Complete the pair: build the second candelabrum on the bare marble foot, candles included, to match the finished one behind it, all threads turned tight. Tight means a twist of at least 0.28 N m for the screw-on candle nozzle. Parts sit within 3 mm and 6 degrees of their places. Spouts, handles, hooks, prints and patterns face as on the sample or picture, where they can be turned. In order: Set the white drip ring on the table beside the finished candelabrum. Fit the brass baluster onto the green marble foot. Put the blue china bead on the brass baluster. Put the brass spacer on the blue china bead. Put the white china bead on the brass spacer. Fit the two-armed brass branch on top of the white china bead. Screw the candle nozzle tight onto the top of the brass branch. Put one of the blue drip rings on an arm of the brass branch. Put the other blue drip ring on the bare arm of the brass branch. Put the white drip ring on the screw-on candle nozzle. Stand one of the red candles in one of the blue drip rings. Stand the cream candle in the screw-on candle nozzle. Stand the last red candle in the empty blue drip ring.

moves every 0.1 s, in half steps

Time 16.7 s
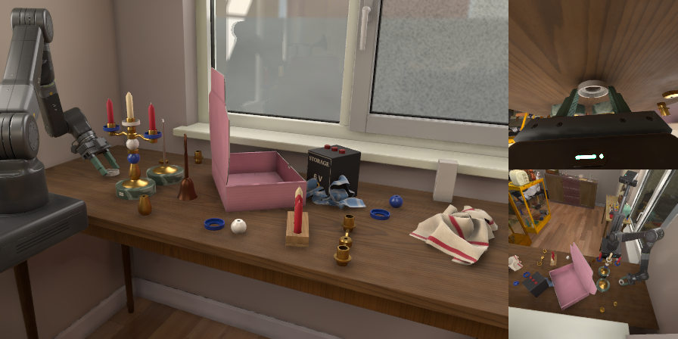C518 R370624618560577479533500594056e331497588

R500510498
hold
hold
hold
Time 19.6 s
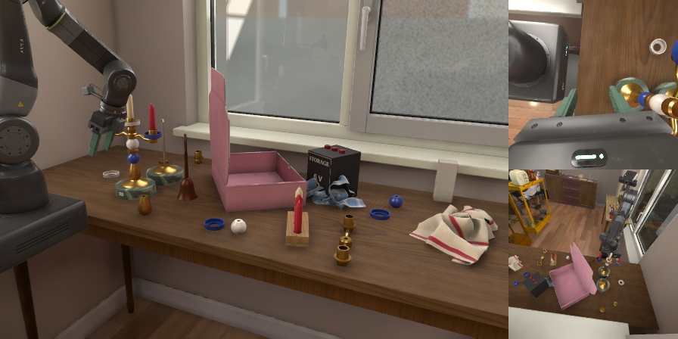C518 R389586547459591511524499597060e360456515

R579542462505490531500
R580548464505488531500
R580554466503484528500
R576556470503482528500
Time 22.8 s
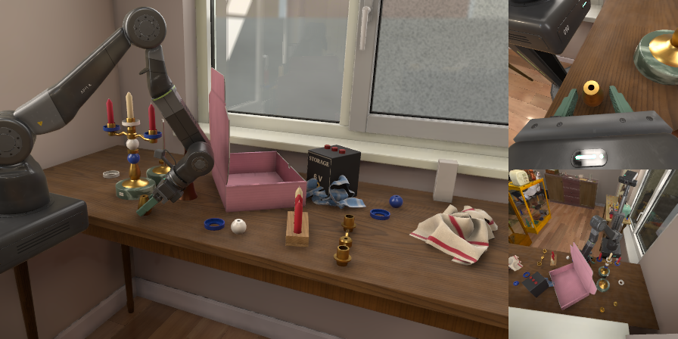C518 R420624536426567502503500600060e429498537

R498500500500500500460
hold
R498498500500500500460
R498498500500500500490
R498498500500500500490
R498498500500500500490
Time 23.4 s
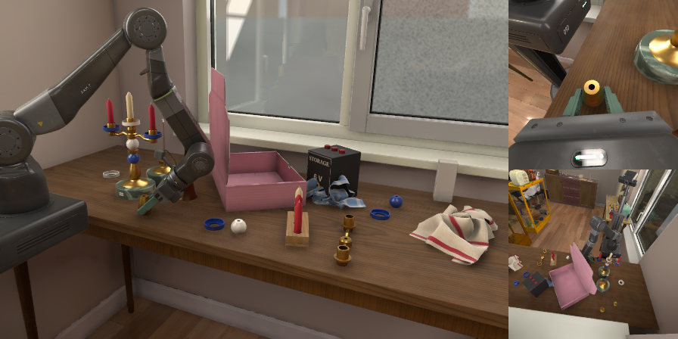C518 R420624536426567502503500600040e429498537

hold
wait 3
R498486498
R496468498500498500500
R494440495500488498500
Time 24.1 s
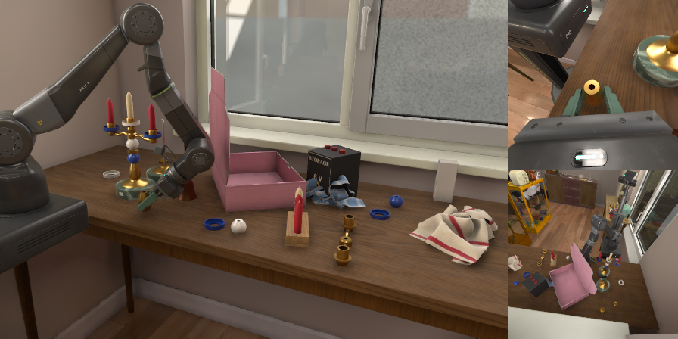C518 R420619535426567501501500600040e427496536

R495418491500478496500
R493404489500470496500
R493400487500464496500
R493402487500462496500
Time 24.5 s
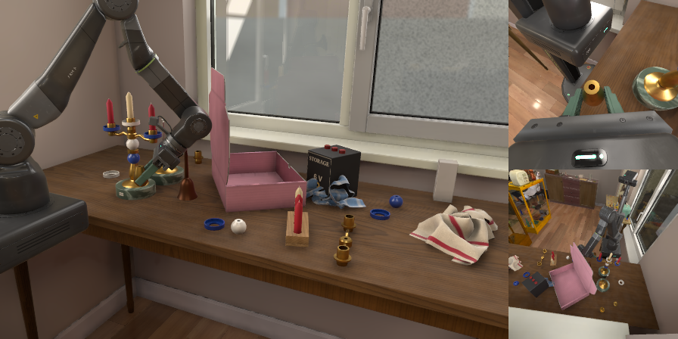C518 R419598533430570484477499597040e412481535

R493404487500464498500
R495408491500464498500
R496412496500464496500
R496416502500464498500
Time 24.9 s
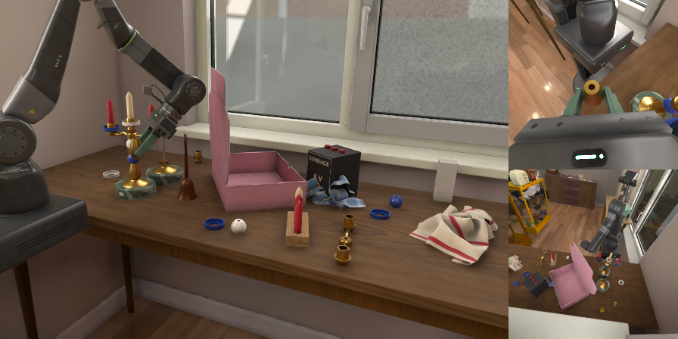C518 R418578532440572466451500587040e395470533

R495420506500464498500
R499426512502464498500
R500432518502464498500
R502438522500464500500
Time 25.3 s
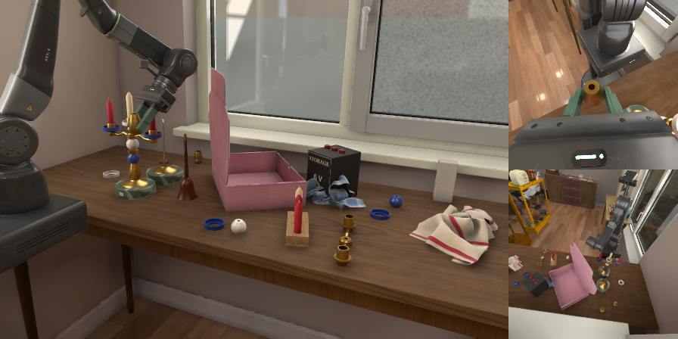C518 R419564534451573453431500572040e382464530

R503442528500464500500
R504446535500464500500
R504452539500464500500
R505456543500464500500
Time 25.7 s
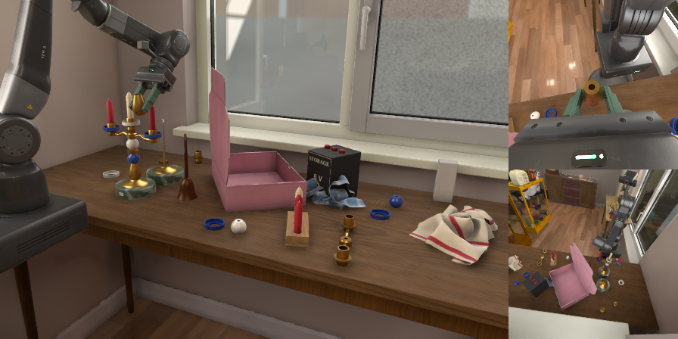C518 R420551543468573440412500547040e375462531

R505458547500464500500
R505460551500464500500
R504464557500464500500
R503470565500464500500
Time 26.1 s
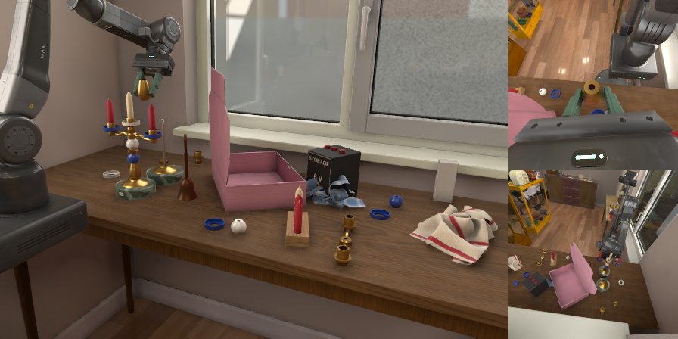C518 R421543556486573433402500520040e370462535

R502476575502464500500
R499494586502464500500
R498514596500464500500
R498534596496464500500
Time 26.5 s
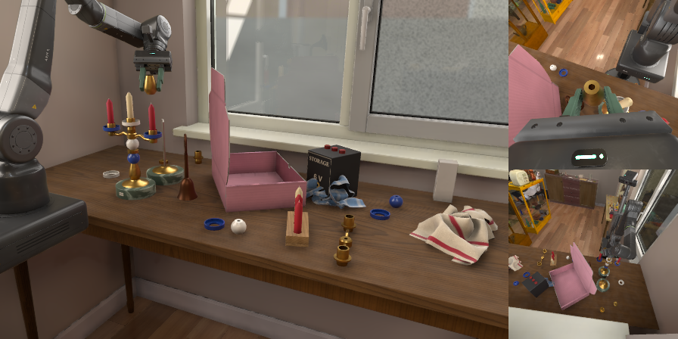C518 R421543576505573432400500492040e369465544

R498550592496464500500
R499560586494464497500
R499564580494466497500
R498564574494468497500
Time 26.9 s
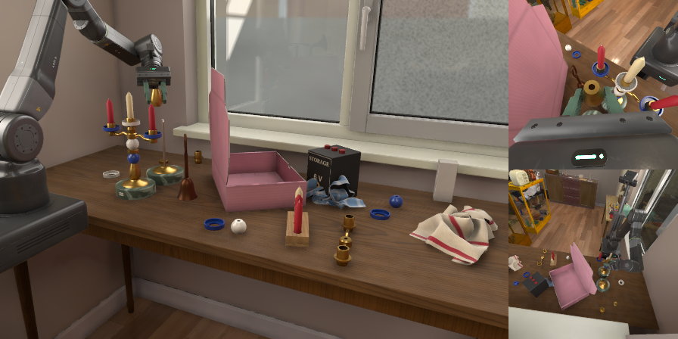C518 R421555593522570432405500468040e368473561

R499560564494470497500
R501544544496478498500
R501526524498488498500
R499510510
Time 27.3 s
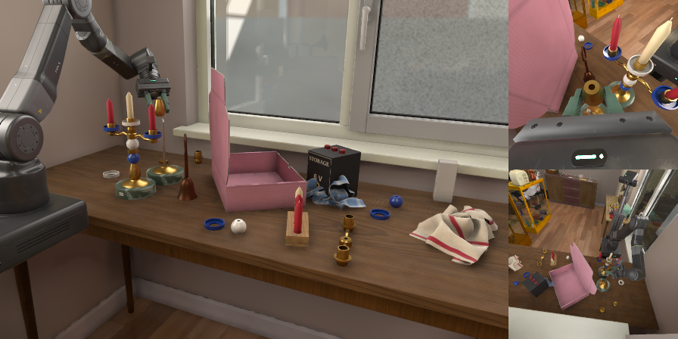C518 R421565605535567434412500453040e367480571

R500502502
hold
hold
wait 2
R500498496
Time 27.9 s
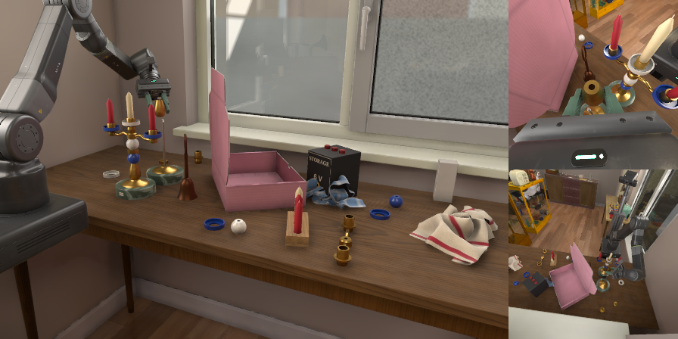C518 R421565605535567435412500453040e367481571

R501498494
hold
hold
hold
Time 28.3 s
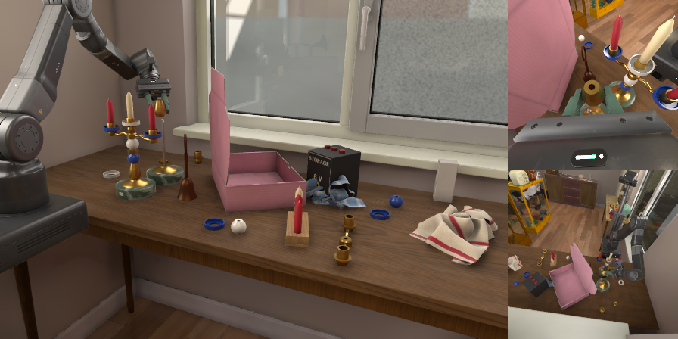C518 R421565605535567435412500453040e367480571

R499498506
R501500512500498500500
R500502516
R500502518
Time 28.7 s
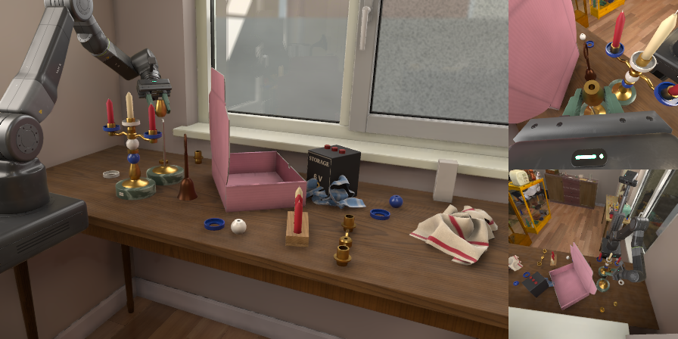C518 R421566607536567435412500452040e367482573

R500504518
R501504512
R501504506
R500506502
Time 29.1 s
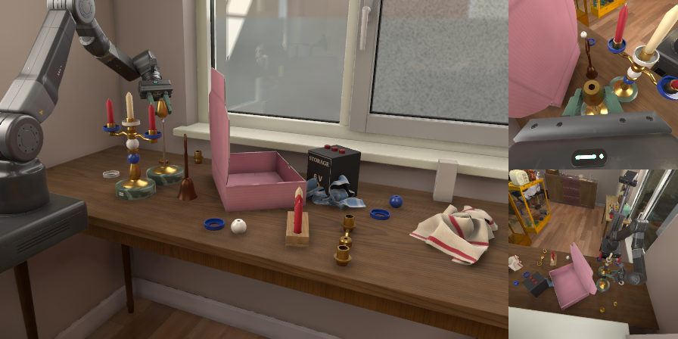C518 R421567611536567435412500452040e367484575

R500506500
R500506498
R500508496
R498510496
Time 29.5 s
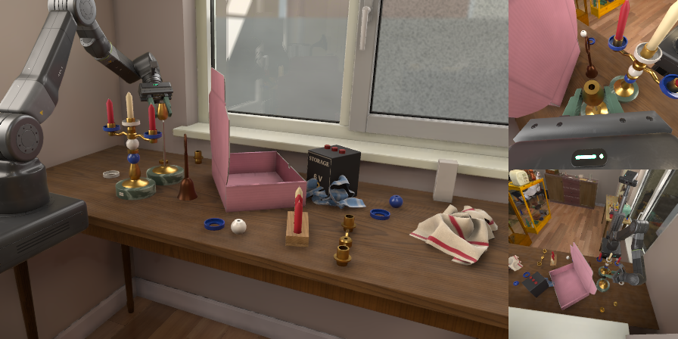C518 R422570611536567435412500452040e367485576

R498514498
R498522500
R500540498
R500556498
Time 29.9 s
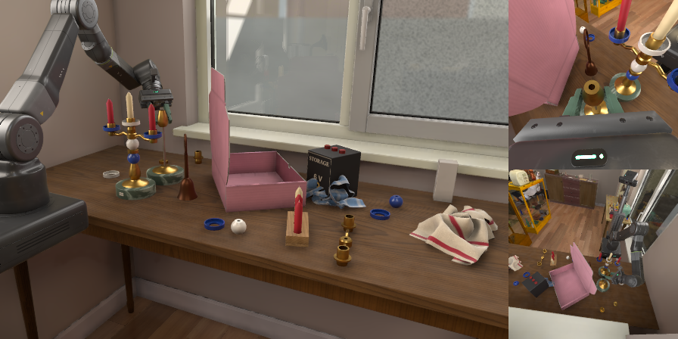C518 R421577611536567435412500452040e368487578

R500566498
R498568498
R498568498
R498570498
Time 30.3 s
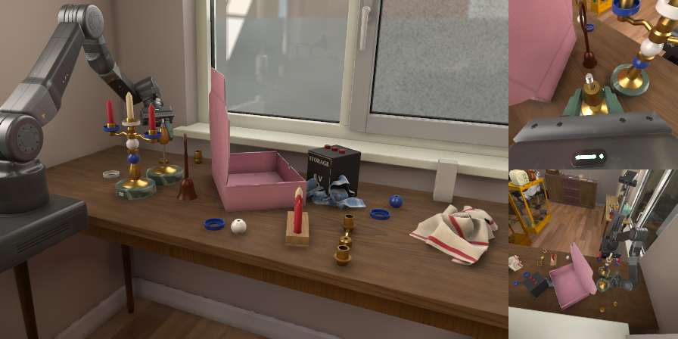C518 R421593611536567435412500452040e369494585

R500570498
R500568498
R500558498
R498546498
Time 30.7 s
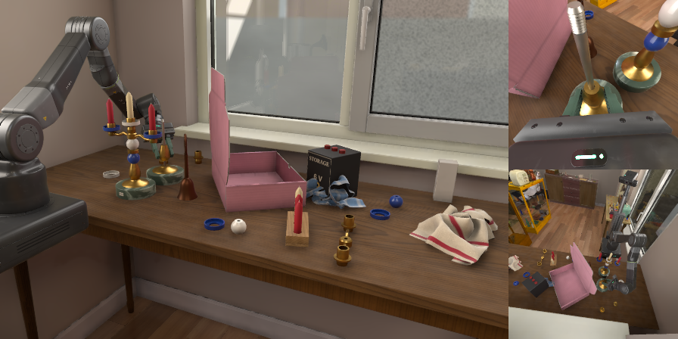C518 R422606611536567435412500452040e371502591

R498530498
R500516498500500500517
R500508498
hold
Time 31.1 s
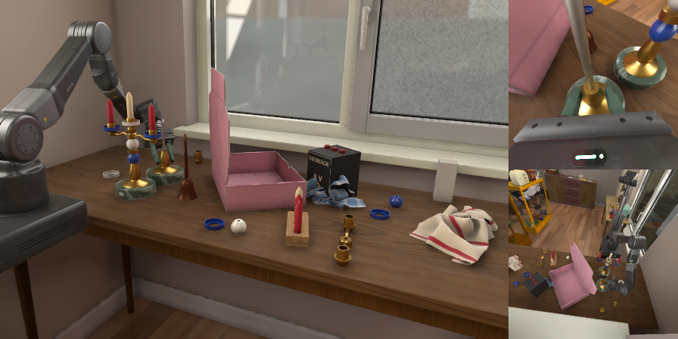C518 R422611611536567435412500452044e372506593

hold
hold
hold
R500486498
R500470498502502500504
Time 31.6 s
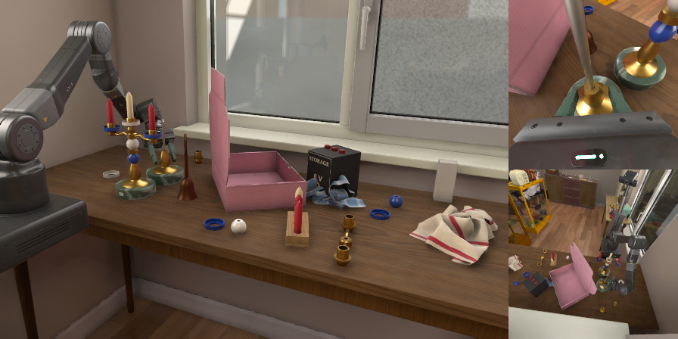C518 R422610611536567435412500452057e371505592

R501446492504510502500
R503430486508520503500
R506424485512528503500
R506424483513532505500
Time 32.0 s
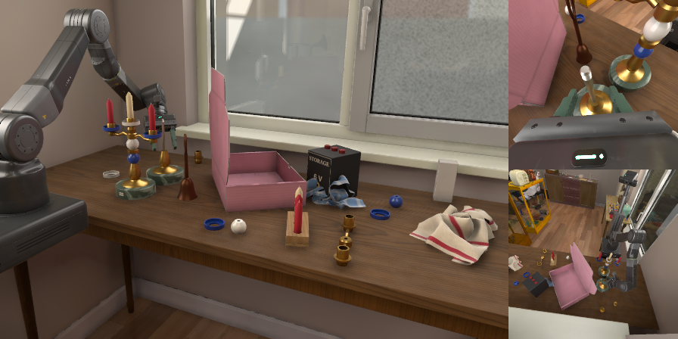C518 R422596609525571435406501465061e373496585

R508428483513534505500
R508430483514534503500
R508428483514532502500
R508426483516532502500
